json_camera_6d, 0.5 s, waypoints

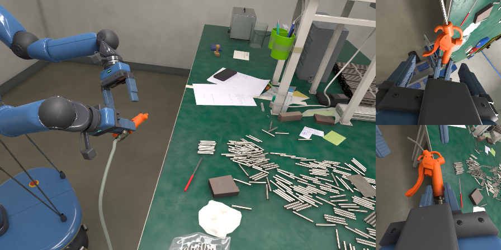R -184 9 758, 51 16 85, 84 -29 -45, 25. L -214 -70 813, 26 96 -13, 84 -29 -46, 94. Camera 641, 7 -79 -61
{"right": {"position": [-0.184, 0.009, 0.758], "rotation": [-0.169, -0.945, 0.280, 0.844, -0.286, -0.454], "gripper": 0.025}, "left": {"position": [-0.214, -0.070, 0.813], "rotation": [0.478, -0.008, 0.878, 0.840, -0.288, -0.460], "gripper": 0.094}}

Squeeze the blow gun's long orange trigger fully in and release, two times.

{"right": {"position": [-0.184, 0.008, 0.757], "rotation": [-0.169, -0.945, 0.279, 0.844, -0.285, -0.454], "gripper": 0.000}, "left": {"position": [-0.213, -0.070, 0.813], "rotation": [0.478, -0.008, 0.878, 0.840, -0.288, -0.460], "gripper": 0.094}}
